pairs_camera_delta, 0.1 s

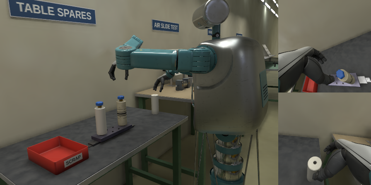R 141 -23 1597, -36 93 0, -39 -15 91, 80, tips 15 -1 124, 21 94 125, 4 94 125. L -112 -87 1238, 5 98 19, 99 -2 -15, 56, tips 15 -11 125, 21 -83 125, 4 -83 125. Camera 472, -5 -98 -19

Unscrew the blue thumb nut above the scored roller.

R: position x=+0 y=+0 z=+0 grip=-1 thumb thumb_x=+0 thumb_y=+0 thumb_z=+1 index index_x=+0 index_y=+0 index_z=+0 middle middle_x=+0 middle_y=+0 middle_z=+0 | L: position x=+2 y=+44 z=+9 rotation rx=+0.0 ry=+0.0 rz=-0.1 grip=+1 thumb thumb_x=+0 thumb_y=+0 thumb_z=+0 index index_x=+0 index_y=+0 index_z=+0 middle middle_x=+0 middle_y=+0 middle_z=+1
